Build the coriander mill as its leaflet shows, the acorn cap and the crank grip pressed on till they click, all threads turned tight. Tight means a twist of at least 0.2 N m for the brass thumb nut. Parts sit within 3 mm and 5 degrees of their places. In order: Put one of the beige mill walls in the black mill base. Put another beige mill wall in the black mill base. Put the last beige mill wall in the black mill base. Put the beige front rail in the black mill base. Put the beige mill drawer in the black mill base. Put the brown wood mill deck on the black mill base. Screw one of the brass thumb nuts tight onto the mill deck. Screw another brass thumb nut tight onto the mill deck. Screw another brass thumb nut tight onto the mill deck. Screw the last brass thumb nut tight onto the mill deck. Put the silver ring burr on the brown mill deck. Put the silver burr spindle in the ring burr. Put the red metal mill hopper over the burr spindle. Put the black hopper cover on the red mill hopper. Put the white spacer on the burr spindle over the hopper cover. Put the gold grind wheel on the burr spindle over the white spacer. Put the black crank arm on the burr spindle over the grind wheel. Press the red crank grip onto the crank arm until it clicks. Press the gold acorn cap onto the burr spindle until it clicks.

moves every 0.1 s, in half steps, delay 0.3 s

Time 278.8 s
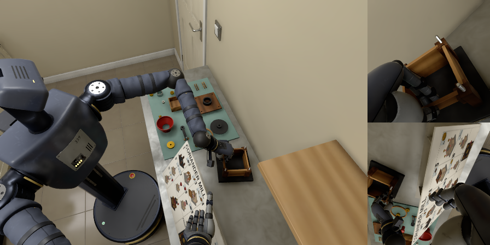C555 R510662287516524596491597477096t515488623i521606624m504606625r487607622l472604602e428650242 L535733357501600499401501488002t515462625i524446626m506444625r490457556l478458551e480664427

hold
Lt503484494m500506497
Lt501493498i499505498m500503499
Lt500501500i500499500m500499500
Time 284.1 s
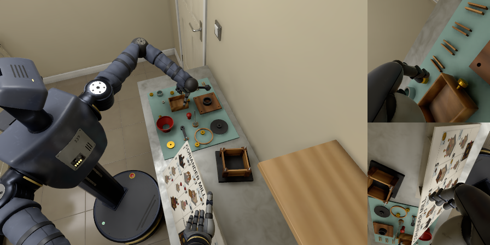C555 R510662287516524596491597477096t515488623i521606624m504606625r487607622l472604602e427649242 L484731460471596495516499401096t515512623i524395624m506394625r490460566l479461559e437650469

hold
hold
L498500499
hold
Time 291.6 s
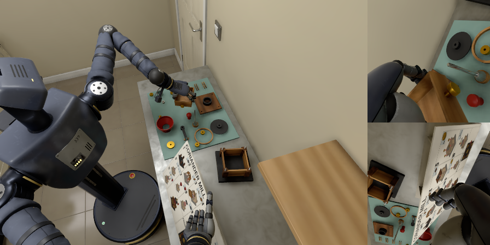C555 R510662287516524596491597477096t515488623i521606624m504606625r487607622l472604602e427649242 L487706434506595530402500521089t514504625i524398625m506402625r490457556l478458551e403634474

L514478468497558500500e520464487
L517482462498556499500
L520486455498560499500
L521494440498566499500
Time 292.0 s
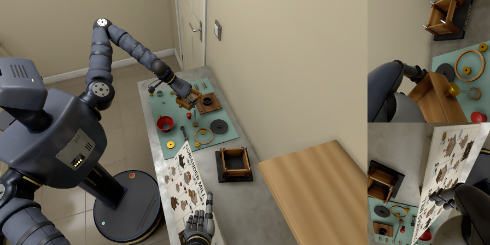C555 R510662287516524596491597477096t515488623i521606624m504606625r487607622l472604602e427650242 L491701426519596523424500565089t514504625i524397625m506402625r490457556l478458551e401625471

L523504424498568499500
L526522411499560502500
L527544400500548500500t502471502
L523562394500534500500
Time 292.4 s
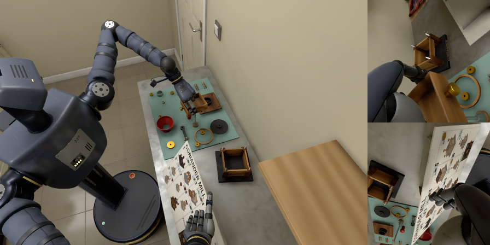C555 R510662287516524596491597477096t515488623i521606624m504606625r487607622l472604602e427649242 L495698414527596511461501592089t514504625i524397625m506402626r490457556l478458551e409628472

L518574398500520500500
L516582407498510499500
L513586411498506499500
L513588414
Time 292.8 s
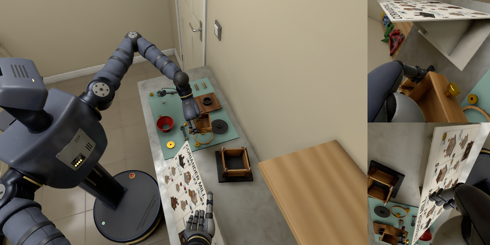C555 R510662287516524596491597477096t515488623i521606624m504606625r487607622l472604602e427649242 L501709392528596501493501600089t514504625i524397625m506403626r490457556l478458551e431642471

L516590414
L519578419
L522554429
L521532443
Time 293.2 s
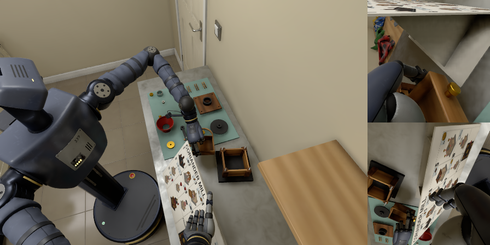C555 R510662287516524596491597477096t515488623i521606624m504606625r487607622l472604602e427649242 L504729372528596500497501600089t515504625i524397625m506403626r490457556l478458551e450658462

L518518461
L511508479
L503502492
hold
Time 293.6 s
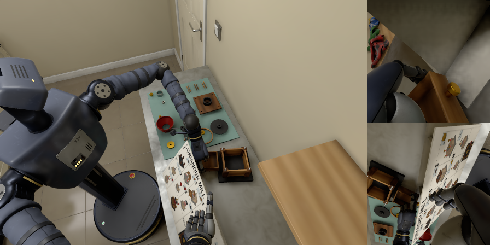C555 R510662287516524596491597477096t515488623i521606624m504606625r487607622l472604602e427649242 L509740358528596500497501600089t515504625i524397625m506403626r490457556l478458551e461671450

hold
hold
L500500500
L500504500
L502508501501500498500
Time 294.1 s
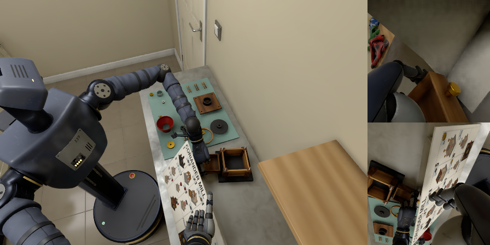C555 R510662287516524596491597477096t515488623i521606624m504606625r487607622l472604602e427649242 L510741356529596500497501600089t515504625i524397625m506403626r490457556l478458551e462673448

L504508501
L507504500
L510500500
L510498500
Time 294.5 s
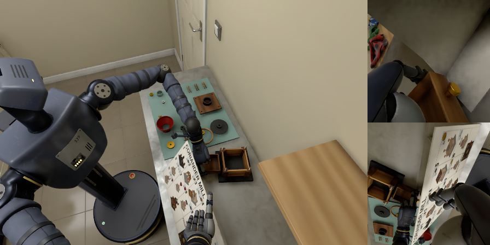C555 R510662287516524596491597477096t515488623i521606624m504606625r487607622l472604602e427649242 L510742356529596500497501600089t515504625i524397625m506403626r490457556l478458551e462673448

L510498500
L511498499
L511498499
L512498501
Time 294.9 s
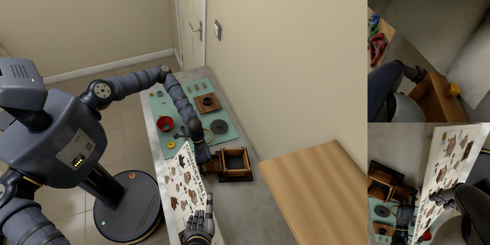C555 R510662287516524596491597477096t515488623i521606624m504606625r487607622l472604602e427649242 L512742356529596500497501600089t515504625i524397625m506403626r490457556l478458551e463674447

L512498501
hold
L503500500
L500500500
